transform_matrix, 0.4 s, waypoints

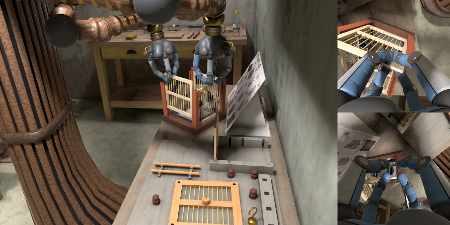R 649 -18 270, -4 2 -100, -98 18 4, 30, tips 0 -25 179, 25 0 178, 0 24 178, -24 0 179. L 465 125 231, 19 -10 -98, -93 -33 -15, 0, tips 0 7 178, 8 1 177, 3 -8 177, -6 -8 173. Camera 584 -1123 673, -9 89 -44, 100 7 -7
right matrix: -0.176 -0.984 -0.038 0.649 -0.984 0.175 0.024 -0.018 -0.017 0.041 -0.999 0.270; gripper: 0.030; thumb: 0.000 -0.025 0.179; index: 0.025 0.000 0.178; middle: 0.000 0.024 0.178; ring: -0.024 0.000 0.179
left matrix: 0.308 -0.932 0.191 0.465 -0.939 -0.330 -0.095 0.125 0.152 -0.150 -0.977 0.231; gripper: 0.000; thumb: 0.000 0.007 0.178; index: 0.008 0.001 0.177; middle: 0.003 -0.008 0.177; ring: -0.006 -0.008 0.173

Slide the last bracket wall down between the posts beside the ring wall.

right matrix: -0.575 -0.818 -0.013 0.659 -0.818 0.575 0.007 -0.067 0.002 0.015 -1.000 0.247; middle: 0.000 0.025 0.178; ring: -0.025 0.000 0.179
left matrix: 0.308 -0.931 0.196 0.465 -0.938 -0.331 -0.100 0.125 0.158 -0.153 -0.975 0.232; thumb: 0.000 -0.023 0.155; index: -0.032 0.000 0.142; middle: 0.002 0.028 0.148; ring: 0.024 0.000 0.146
